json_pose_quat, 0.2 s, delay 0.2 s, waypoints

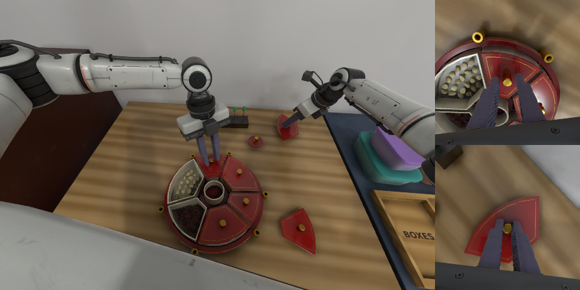R 696 -140 794, 26 29 -92, 75 -66 0, 15. L 422 111 837, -14 -14 -98, 70 -71 0, 27. Base. Head 14 52. Camera 144 19 1274, 60 15 -78, 25 -97 0
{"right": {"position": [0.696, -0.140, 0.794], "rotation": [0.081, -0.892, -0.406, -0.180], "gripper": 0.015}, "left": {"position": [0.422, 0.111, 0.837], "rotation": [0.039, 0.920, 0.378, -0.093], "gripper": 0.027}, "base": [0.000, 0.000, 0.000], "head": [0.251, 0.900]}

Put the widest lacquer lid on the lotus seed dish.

{"right": {"position": [0.642, -0.091, 0.864], "rotation": [0.079, -0.890, -0.412, -0.179], "gripper": 0.007}, "left": {"position": [0.422, 0.152, 0.897], "gripper": 0.030}}
